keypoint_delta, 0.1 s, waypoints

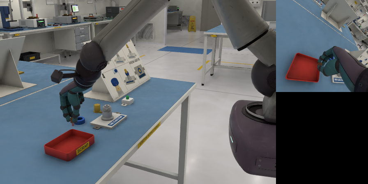R -208 351 780, 1 100 0, -73 0 69, 5, tips 15 36 124, 24 57 125, 6 54 125, -10 42 56, -22 42 51. Base. Camera 444, 0 32 95, 100 1 0

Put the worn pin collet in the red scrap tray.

R489516476495499503500499495t501511497i498493497m500496498r500501500l501500500 B500500500
